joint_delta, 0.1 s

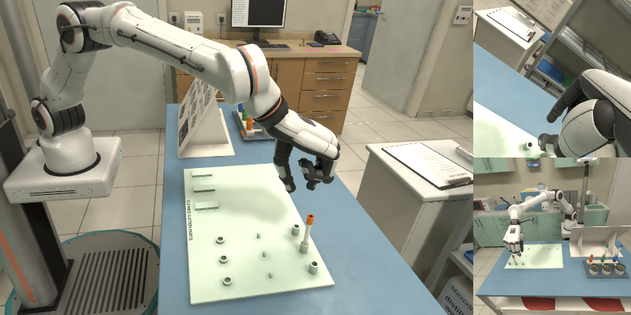R joints 43 35 64 17 63 -75, 680 -422 147, 6 0 -100, 100 1 6, 11, tips 22 44 177, 22 90 178, 9 62 106, -14 57 94, -30 55 85. Torso joints 450. Base. Camera 440 -939 541, 15 84 -52, 99 -16 4

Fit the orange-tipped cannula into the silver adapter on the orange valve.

R527571398486543480499t500500500i500500500m500500500r500500499l501500499 B500500500
